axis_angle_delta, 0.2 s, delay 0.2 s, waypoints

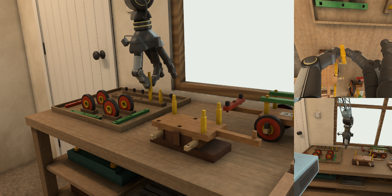R 713 -166 991, 10 1 -100, 98 14 10, 5, tips 0 -17 175, 30 99 175, 0 12 177, -30 99 175. Camera 123 -890 1181, 60 76 -26, 77 -63 -6

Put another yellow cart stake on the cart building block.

position: -3.2 -5.7 0.5; rotation: 0.02 0.46 0.89 0.9; gripper: 0.0; thumb: 0.0 2.5 -1.3; index: 0.0 0.0 0.0; middle: 0.0 -3.8 -2.4; ring: 0.0 0.0 0.0
